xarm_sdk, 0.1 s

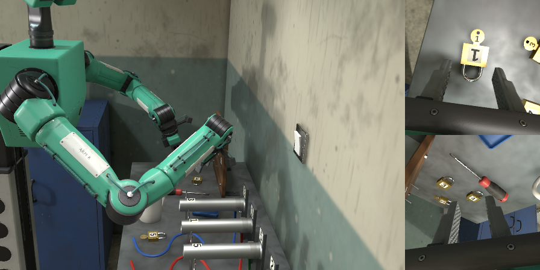R 579 -44 992, -18 52 -84, -65 -70 -29, 33. L 497 279 876, 34 8 -94, 22 -98 -1, 54. Base. Camera 523 -1419 1622, 3 94 -35, 100 -2 4
right.set_servo_cartesian([578.7, -43.6, 992.0, -160.7, 27.5, -33.6])
right.set_gripper_position(258)
left.set_servo_cartesian([496.5, 278.7, 876.5, -179.6, -20.4, 12.6])
left.set_gripper_position(418)
base.move(0.0, 0.0, 0.0)

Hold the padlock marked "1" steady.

right.set_servo_cartesian([578.9, -43.5, 991.9, -160.7, 27.5, -33.7])
left.set_servo_cartesian([502.5, 277.2, 855.4, -179.6, -20.4, 13.1])
base.move(0.1, -0.1, 0.0)
